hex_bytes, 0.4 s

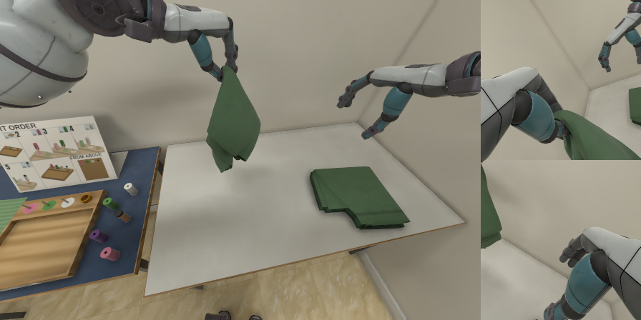R 311 249 368, -11 97 20, -25 -23 94, 90, tips 22 3 153, 30 113 155, 6 114 154. L -29 164 424, 33 91 26, -73 42 -54, 0, tips 20 -45 154, 25 -64 155, 6 -62 154. Base. Camera 662, 0 76 65, 100 0 0

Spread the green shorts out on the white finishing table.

8A57E490F75684D6CD3D28008008008008008008008008007B48447947F5901A42FFF800800800800800800800800800800800800
